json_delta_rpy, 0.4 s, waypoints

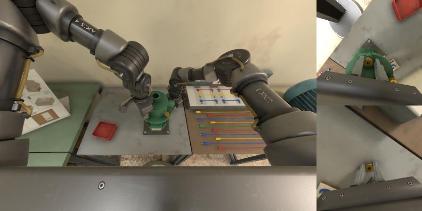R 558 -104 18, 0 0 -100, -71 -70 0, 22. L 389 68 216, 0 0 -100, 86 52 0, 30. Base. Head 0 55. Camera 122 0 667, 57 0 -82, 0 -100 0

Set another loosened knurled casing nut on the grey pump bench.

{"right": {"position": {"x": -0.1, "y": 0.1, "z": 0.0}, "grip": 0.00}, "left": {"position": {"x": 0.2, "y": -0.1, "z": 0.9}, "rotation": {"roll": 0.0, "pitch": 0.0, "yaw": 0.5}, "grip": 0.00}}
